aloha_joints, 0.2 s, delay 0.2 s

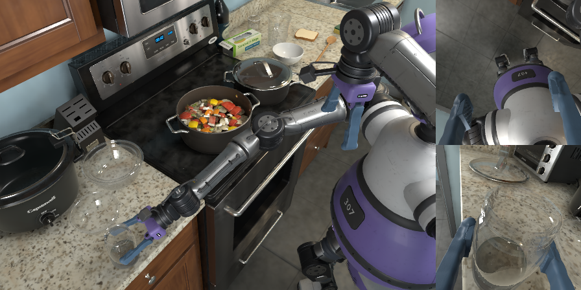R joints 82 -5 -105 31 33 -15 70, 820 23 59, 88 34 -34, 36 -93 -1, 82. L joints 156 13 -103 80 -27 105 -112, 306 38 447, 0 0 -100, 0 -100 0, 100. Torso joints 245. Camera 614 541 922, -8 -71 -70, -99 13 -1
[2.728, 0.233, -1.797, 1.400, -0.472, 1.838, -1.950, 1.00, 1.429, -0.082, -1.825, 0.540, 0.575, -0.265, 1.216, 0.82, 0.245]

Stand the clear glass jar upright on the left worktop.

[2.728, 0.233, -1.797, 1.400, -0.472, 1.838, -1.950, 1.00, 1.429, -0.082, -1.826, 0.541, 0.576, -0.266, 1.215, 1.00, 0.245]
